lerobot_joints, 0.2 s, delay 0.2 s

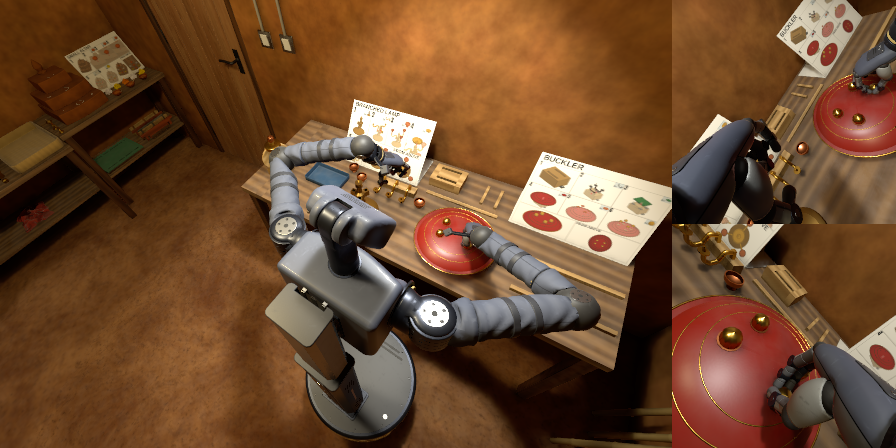R joints 87 52 -108 113 47 -48 59, 531 -166 96, 0 1 -100, 93 36 0, 4, tips 28 41 119, 23 57 124, 5 64 126, -10 43 56, -22 41 51. L joints 90 50 -70 121 74 -80 44, 490 132 312, 0 0 -100, -89 45 0, 29, tips 16 -17 107, 17 -77 108, 6 -44 74, -10 -40 66, -21 -39 60. Torso joints 667. Base. Camera -212 -275 1165, 41 44 -80, 60 -79 -12
{"right_j1.pos": 86.9, "right_j2.pos": 51.8, "right_j3.pos": -107.8, "right_j4.pos": 112.9, "right_j5.pos": 47.4, "right_j6.pos": -47.7, "right_j7.pos": 59.3, "right_grip.pos": 4, "right_thumb_x.pos": 27.8, "right_thumb_y.pos": 41.5, "right_thumb_z.pos": 119.5, "right_index_x.pos": 23.4, "right_index_y.pos": 57.2, "right_index_z.pos": 123.6, "right_middle_x.pos": 5.2, "right_middle_y.pos": 63.7, "right_middle_z.pos": 125.5, "right_ring_x.pos": -10.1, "right_ring_y.pos": 43.4, "right_ring_z.pos": 55.9, "right_little_x.pos": -21.6, "right_little_y.pos": 41.4, "right_little_z.pos": 51.0, "left_j1.pos": 89.9, "left_j2.pos": 50.3, "left_j3.pos": -70.1, "left_j4.pos": 121.2, "left_j5.pos": 74.4, "left_j6.pos": -80.2, "left_j7.pos": 44.3, "left_grip.pos": 30, "left_thumb_x.pos": 15.9, "left_thumb_y.pos": -16.7, "left_thumb_z.pos": 106.6, "left_index_x.pos": 16.6, "left_index_y.pos": -77.4, "left_index_z.pos": 108.1, "left_middle_x.pos": 6.3, "left_middle_y.pos": -43.5, "left_middle_z.pos": 74.3, "left_ring_x.pos": -9.6, "left_ring_y.pos": -40.1, "left_ring_z.pos": 66.1, "left_little_x.pos": -21.4, "left_little_y.pos": -38.7, "left_little_z.pos": 59.7, "t1.pos": 667.0, "forward.pos": 0.0, "left.pos": 0.0, "turn_left.pos": 0.0}

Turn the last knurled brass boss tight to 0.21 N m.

{"right_j1.pos": 85.1, "right_j2.pos": 51.0, "right_j3.pos": -105.8, "right_j4.pos": 114.7, "right_j5.pos": 42.5, "right_j6.pos": -56.3, "right_j7.pos": 71.0, "right_grip.pos": 0, "right_thumb_x.pos": 18.7, "right_thumb_y.pos": 56.6, "right_thumb_z.pos": 114.4, "right_index_x.pos": 20.9, "right_index_y.pos": 45.3, "right_index_z.pos": 119.2, "right_middle_x.pos": 5.0, "right_middle_y.pos": 44.1, "right_middle_z.pos": 117.7, "right_ring_x.pos": -10.4, "right_ring_y.pos": 42.8, "right_ring_z.pos": 56.0, "right_little_x.pos": -21.2, "right_little_y.pos": 41.4, "right_little_z.pos": 51.1, "left_j1.pos": 90.0, "left_j2.pos": 50.0, "left_j3.pos": -70.1, "left_j4.pos": 121.5, "left_j5.pos": 74.3, "left_j6.pos": -80.5, "left_j7.pos": 44.7, "left_grip.pos": 30, "left_thumb_x.pos": 15.9, "left_thumb_y.pos": -15.8, "left_thumb_z.pos": 107.0, "left_index_x.pos": 16.6, "left_index_y.pos": -77.4, "left_index_z.pos": 108.0, "left_middle_x.pos": 6.3, "left_middle_y.pos": -43.5, "left_middle_z.pos": 74.4, "left_ring_x.pos": -9.6, "left_ring_y.pos": -40.2, "left_ring_z.pos": 66.2, "left_little_x.pos": -21.3, "left_little_y.pos": -38.7, "left_little_z.pos": 59.8, "t1.pos": 667.2, "forward.pos": 0.0, "left.pos": 0.0, "turn_left.pos": 0.0}
